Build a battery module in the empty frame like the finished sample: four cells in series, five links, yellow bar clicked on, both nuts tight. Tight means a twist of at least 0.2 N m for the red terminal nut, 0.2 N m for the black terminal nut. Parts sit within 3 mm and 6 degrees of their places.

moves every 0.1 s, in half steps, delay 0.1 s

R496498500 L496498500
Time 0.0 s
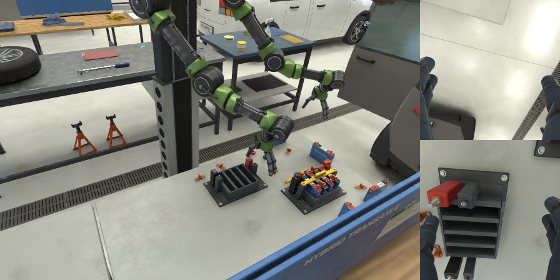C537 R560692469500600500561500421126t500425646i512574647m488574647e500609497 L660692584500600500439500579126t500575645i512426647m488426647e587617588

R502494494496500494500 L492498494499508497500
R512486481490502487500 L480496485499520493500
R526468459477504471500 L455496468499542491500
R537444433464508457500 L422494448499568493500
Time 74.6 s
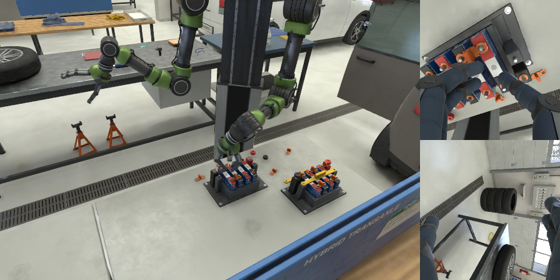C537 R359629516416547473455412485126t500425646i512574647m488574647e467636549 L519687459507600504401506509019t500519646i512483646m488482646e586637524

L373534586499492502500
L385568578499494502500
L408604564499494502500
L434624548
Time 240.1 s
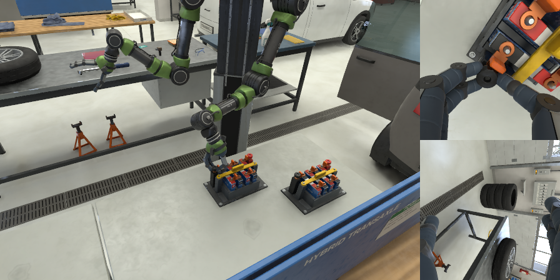C537 R356629545416547472455412485126t500425646i512574647m488574647e463636580 L511696463500600500583500445014t500515644i512483646m488485646e558627534

L503496503498532499500
hold
hold
hold
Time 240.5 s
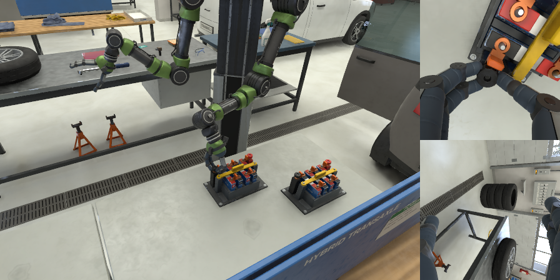C537 R356629545416547472455412485126t500425646i512574647m488574647e463636580 L510696463500600500574500433014t500515644i512482646m488486645e559628535

Li500531485m500525488
hold
L506496507500506500500
L506496507500516500500
L506498507500530500500
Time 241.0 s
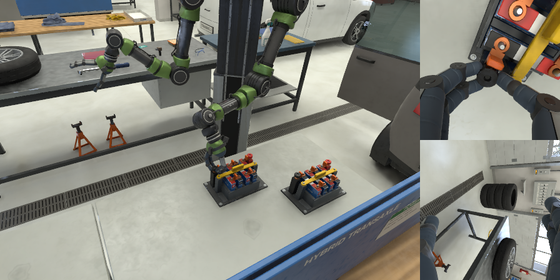C537 R356630545416547472455412485126t500425646i512574647m488574647e463636580 L510696463500600500573500431014t500515644i512482646m488486646e560629536

L507498505500540500500
L507498505500544500500
L507496505500534500500
L507498505
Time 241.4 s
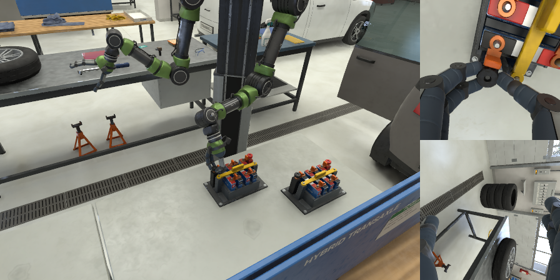C537 R356629545416547472455412485126t500425646i512574647m488574647e463636580 L510696463499600500558500419014t500515644i512482647m488486646e562630538

hold
Li500533483m500523488
hold
hold
L512496507t500483492i500518493m500511495
